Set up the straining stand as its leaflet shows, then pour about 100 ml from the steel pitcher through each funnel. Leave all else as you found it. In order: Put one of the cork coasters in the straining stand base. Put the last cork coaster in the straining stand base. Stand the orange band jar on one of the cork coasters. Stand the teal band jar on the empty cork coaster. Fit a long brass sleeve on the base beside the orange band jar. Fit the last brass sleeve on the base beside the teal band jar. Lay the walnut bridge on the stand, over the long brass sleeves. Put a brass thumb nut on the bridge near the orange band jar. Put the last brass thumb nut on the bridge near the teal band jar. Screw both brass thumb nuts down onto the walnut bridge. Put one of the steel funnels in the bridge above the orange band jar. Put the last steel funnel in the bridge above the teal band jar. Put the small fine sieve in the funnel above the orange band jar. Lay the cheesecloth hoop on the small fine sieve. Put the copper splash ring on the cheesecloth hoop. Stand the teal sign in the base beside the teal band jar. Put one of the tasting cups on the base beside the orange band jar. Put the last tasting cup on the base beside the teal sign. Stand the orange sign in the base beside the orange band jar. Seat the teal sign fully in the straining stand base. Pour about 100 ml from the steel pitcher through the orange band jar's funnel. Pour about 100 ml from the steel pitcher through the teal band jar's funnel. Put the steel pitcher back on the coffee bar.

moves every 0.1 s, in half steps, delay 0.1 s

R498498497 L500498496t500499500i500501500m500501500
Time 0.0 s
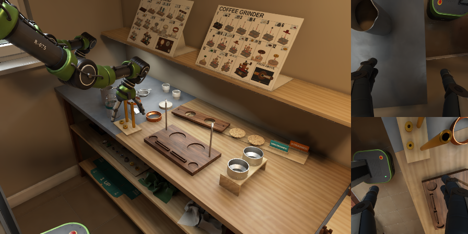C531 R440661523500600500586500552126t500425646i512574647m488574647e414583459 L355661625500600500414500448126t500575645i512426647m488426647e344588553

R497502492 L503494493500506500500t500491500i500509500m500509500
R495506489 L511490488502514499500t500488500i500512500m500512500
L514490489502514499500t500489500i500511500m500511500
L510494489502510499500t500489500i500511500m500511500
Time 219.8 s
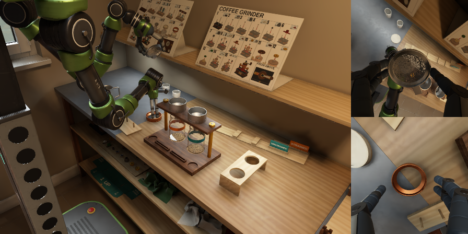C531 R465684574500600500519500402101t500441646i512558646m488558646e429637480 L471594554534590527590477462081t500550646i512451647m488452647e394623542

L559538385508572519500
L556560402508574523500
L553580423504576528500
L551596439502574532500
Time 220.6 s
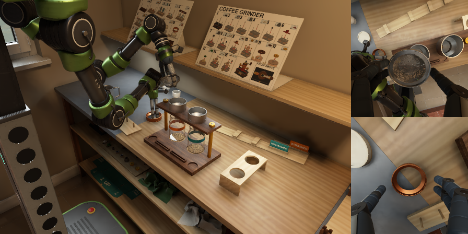C531 R465684574500600500519500402101t500441646i512558646m488558646e429637480 L491622526510599504531501405081t500550646i512451647m488452647e407613537

L529560472492508522500
L520530473496494512500
L510506482498490504500
hold
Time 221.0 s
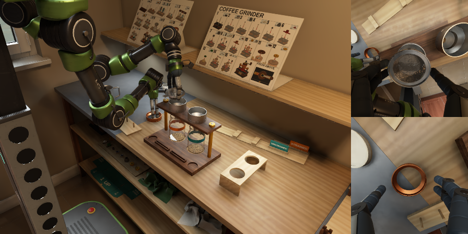C531 R465684574500600500519500402101t500441646i512558646m488558646e429637480 L496630521499600501530501405081t500550646i512451647m488452647e411608535

hold
hold
hold
hold
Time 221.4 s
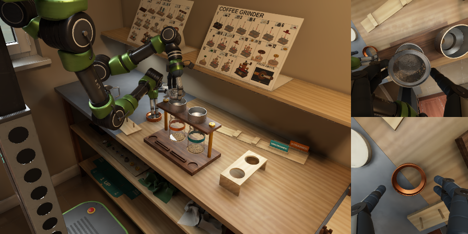C531 R465684574500600500519500402101t500441646i512558646m488558646e429637480 L496630521500600500531500405081t500550646i512451647m488452647e411608535

L497498502
R497498502
hold
hold
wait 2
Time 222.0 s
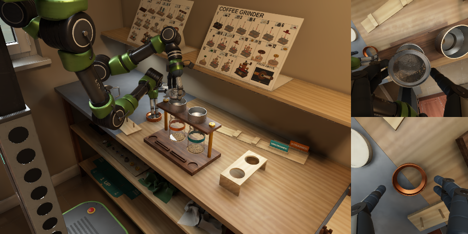C531 R465684574500600500519500402101t500441646i512558646m488558646e429637480 L496630521500600500531500405081t500550646i512451647m488452647e411608536

R497506499 L503506501
R497516499 L509516503499498503500
R497530499 L509532503
R497538499 L507542503
R497536499 L501542502
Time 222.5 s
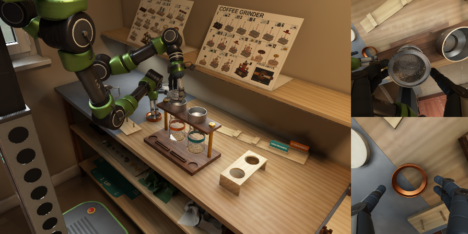C531 R465686574500600500519500402101t500441646i512558646m488558646e429637480 L497633522499600500532500405081t500550646i512451647m488452647e412608536

R497528499 L500532500
R497516499 L497518499
hold
hold
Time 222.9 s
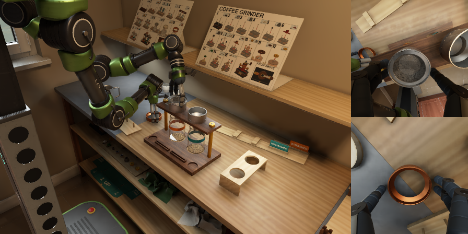C531 R465692574500600500519500402101t500441646i512558646m488558646e429637480 L498639522498600500532501405081t500550646i512451647m488452647e410609536

hold
Rt500504500i500495500m500495500 Lt500495500i500504500m500504500
Rt500512500i500488500m500487500 Lt500498500i500501500m500501500
Rt500512500i500487500m500487500 Lt500501500i500499500m500499500
Rt500512500i500488500m500487500 Lt500502500i500498500m500498500
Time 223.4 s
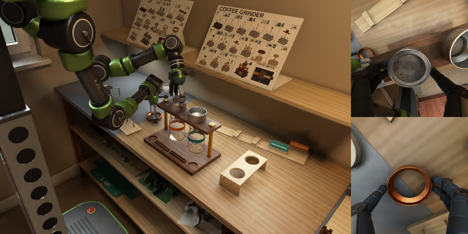C531 R465692574500600500519500402091t500445646i512553646m488553646e429637480 L498639522498600500532500405082t500550646i512451647m488451647e410609536

Rt500501500i500499500m500499500 Lt500503500i500497500m500497500
Rt500504500i500497500m500497500 Lt500504500i500496500m500496500
Rt500508500i500495500m500495500 Lt500506500i500494500m500493500
Rt500508500 Lt500505500i500495500
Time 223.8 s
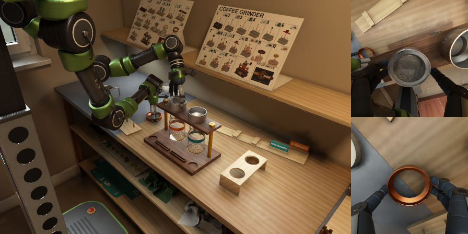C531 R465692574500600500519500402083t500449645i512549646m488548646e429637480 L498639522498600500532500405090t500554646i512447647m488447647e410609536

Rt500508500i500494500m500494500
hold
R497496499 Lt500501500
R497490499
R492480495
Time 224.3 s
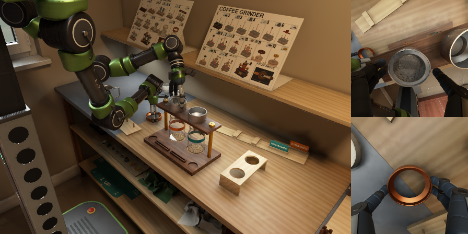C531 R465692574500600500519500402082t500450645i512549646m488548646e429637480 L498639522498600500532500405098t500558646i512443647m488443647e410609536

R476472485
R459470469499502498500
R448468457
R450470452500500500500 L497496499
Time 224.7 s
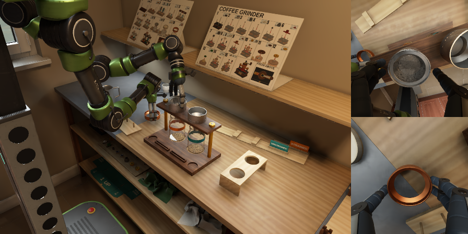C531 R461688571500600500518500402082t500450645i512549646m488548646e425639475 L498639522498600500532500405098t500558646i512443647m488443647e410609536

R459474460 L497486499
R472482471 L498474504
R486490485 L496456519501494494500
L492446543501486487500
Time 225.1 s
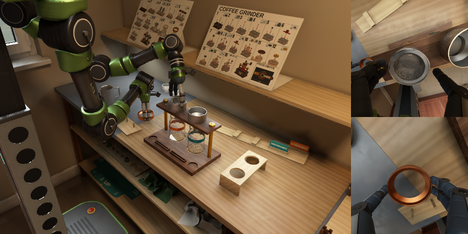C531 R455684565500600500519500402082t500450645i512549646m488548646e422640469 L498637522498600500532501405098t500558646i512443647m488443647e411608536

R497498499 L486452581505472478500
L477470612507462470500
L471496636512456466500
L468520642513456465500
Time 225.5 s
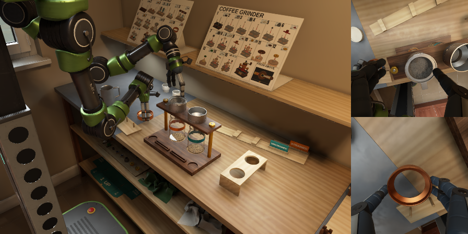C531 R455684564500600500519500402082t500450645i512549646m488548646e422640469 L496630536512599504548497412098t500558646i512443647m488443647e403616542

R497498499 L467542640514456470500
L467558636511458474500
L466574627508458478500
L466588620504458483500
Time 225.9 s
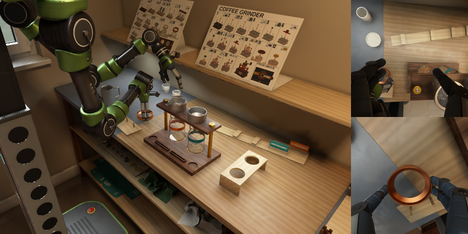C531 R454684564500600500519500402082t500450645i512549646m488548646e422640469 L492635558526596514566494425098t500558646i512443647m488443647e392625546

L467600612499456491500
L468606604495456496500
L470614598489456502500
L472618592484454505500
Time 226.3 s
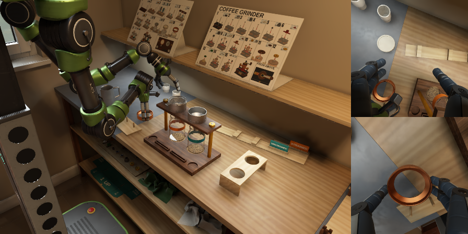C531 R454684564500600500519500402082t500450645i512549646m488548646e422640469 L486654581527594521584488447098t500558646i512443647m488443647e378632549

L474618588479454509500
L474614586478452510500
L477598579479456509500
L480578568484462505500
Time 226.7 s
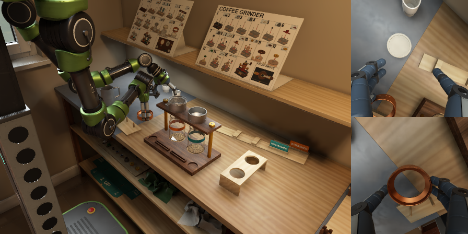C531 R454684564500600500519500402082t500450645i512549646m488548646e422640469 L481675596516597515596488474098t500558646i512443647m488443647e378631554

L484554553491472504500
L488532536496482500500
L493514519
hold
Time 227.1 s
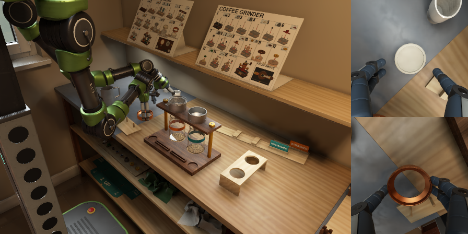C531 R454684564500600500519500402082t500450645i512549646m488548646e422640469 L478685606512599511599489491098t500558646i512443647m488443647e379629557

L498500501
hold
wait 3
L500498496
hold
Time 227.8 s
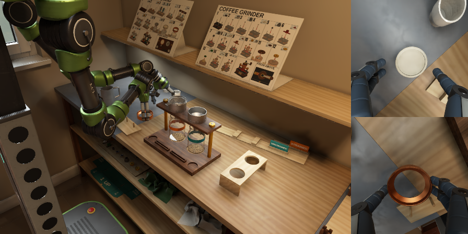C531 R454684564500600500519500402082t500450645i512549646m488548646e422640469 L478685606512599512599489491098t500558646i512443647m488443647e379629557

hold
hold
L504502502494498506500t500498500i500502500m500502500
L509506506489498512500t500497500
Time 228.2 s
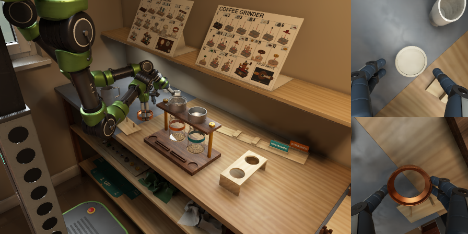C531 R454684564500600500519500402082t500450645i512549646m488548646e422640469 L478686606512599511599489492098t500558646i512443647m488443647e380629557

L515516512483500518500t500498500
L516526514481500519500t500497500i500502500m500502500
L511530510485500514500t500499500i500501500m500501500
L503528505t500501500
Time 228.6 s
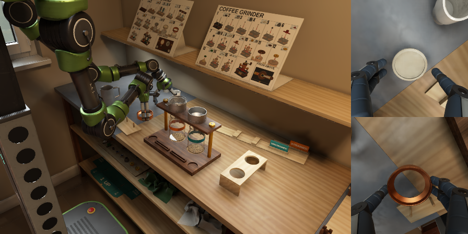C531 R454684564500600500519500402082t500450645i512549646m488548646e422640469 L481689608502600502600498493093t500555646i512445647m488445647e387623562

L498518501t500501500
hold
L499500498
hold
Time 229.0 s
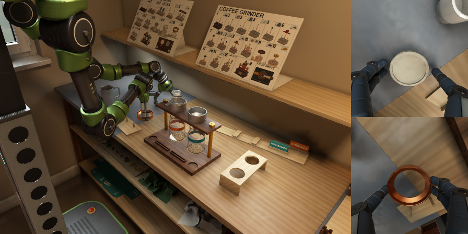C531 R454684564500600500519500402082t500450645i512549646m488548646e422640469 L481692608500600500600500493094t500556646i512445647m488445647e390620565

hold
Lt500496500i500504500m500504500
Lt500489500i500512500m500512500
Lt500488500
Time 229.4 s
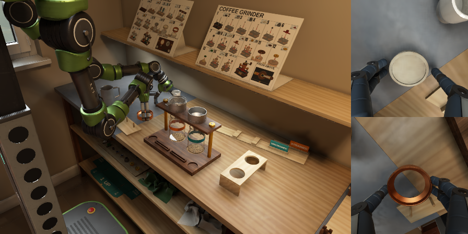C531 R454684564500600500519500402082t500450645i512549646m488548646e422640469 L481692608500600500600500493085t500552646i512450647m488449647e390620565

Lt500489500i500512500m500512500
Lt500500499i500501500m500501500
Lt500497500i500502500m500502500
Lt500493500i500504500m500504500
hold
R498496497 L498496497t500492500i500506500m500506500
R496490491 L497494495503500498500
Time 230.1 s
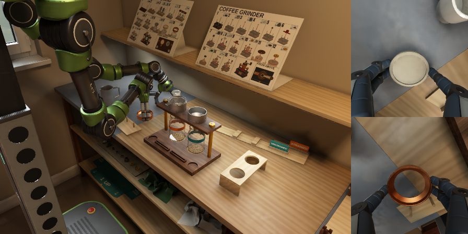C531 R454684564500600500519500402082t500450645i512549646m488548646e422640469 L481692608500600500600500493074t500546645i512455647m488455647e390620565

R491480479 L492486491506500494500
R485460462 L481468479
R476440441 L470446465502502499500
R468416421 L460420452498504501500
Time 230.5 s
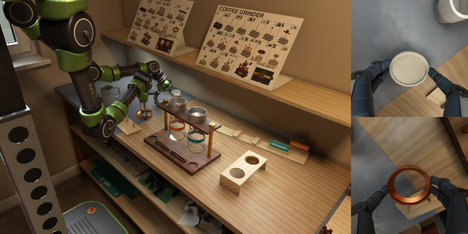C531 R453679560500600500519500402082t500450645i512549646m488548646e420641464 L479689606503600502600497493074t500546646i512455647m488455647e385625561

R462402405498500501500 L453400442498504504500
R460394397 L447388437498504504500
R460392397 L444382432498504504500
R462402405 L441382431498504504500
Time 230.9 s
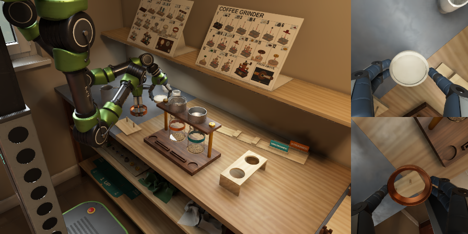C531 R447663544500600500519500402082t500450645i512549646m488548646e415641454 L472672596502600501600498490074t500546646i512455647m488455647e377631555

R467418419 L438382430
R475440440 L437382429498502504500
R484460460 L437384429
R491478479 L438386430498502501500
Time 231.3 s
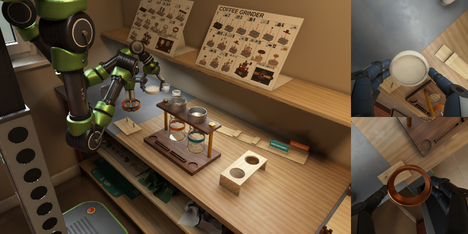C531 R442649531500600500519500402082t500450645i512549646m488548646e413641449 L461652584501600501599499489074t500546646i512455647m488455647e373634550

R495490492 L440392434498502501500
L448404441
L456418450499502503500
L467440464
